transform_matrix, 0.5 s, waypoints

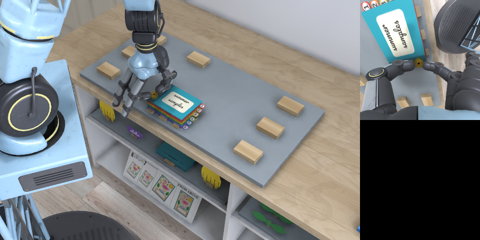R 400 207 69, 3 -2 -100, -97 -25 -3, 17, tips 0 -24 158, 30 114 166, 0 16 160, -30 109 169. Camera 183 -741 973, 21 66 -72, 95 -31 0
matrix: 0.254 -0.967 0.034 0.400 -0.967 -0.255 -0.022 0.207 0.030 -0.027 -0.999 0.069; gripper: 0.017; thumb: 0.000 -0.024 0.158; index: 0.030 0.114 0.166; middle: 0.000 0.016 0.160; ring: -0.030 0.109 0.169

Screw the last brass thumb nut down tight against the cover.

matrix: -0.795 -0.606 0.041 0.403 -0.606 0.796 0.013 0.209 -0.040 -0.015 -0.999 0.069; gripper: 0.001; thumb: 0.000 -0.020 0.157; index: 0.030 0.105 0.171; middle: 0.000 0.011 0.158; ring: -0.030 0.106 0.171
